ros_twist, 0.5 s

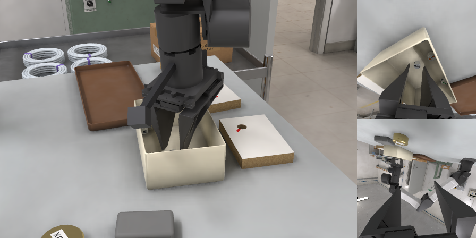R 193 -91 125, 48 84 -26, -85 37 -37, 75. L 456 130 30, 10 11 -99, -77 63 0, 30. Camera 387 -382 363, 13 86 -49, 99 -16 -1

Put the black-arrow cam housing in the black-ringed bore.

right_twist: {linear: {x: 0.000, y: 0.000, z: 0.000}, angular: {x: 0.00, y: 0.00, z: 0.00}}
right_gripper: {position: 0.075}
left_twist: {linear: {x: -0.001, y: 0.001, z: 0.002}, angular: {x: 0.22, y: -0.32, z: -1.09}}
left_gripper: {position: 0.030}
